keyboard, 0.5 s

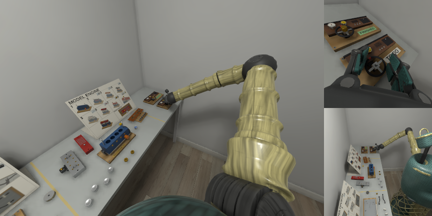R 52 557 866, -11 59 80, 99 0 14, 57. Base. Camera 623, 0 60 80, 100 0 0

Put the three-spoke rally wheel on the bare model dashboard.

> f4 x12
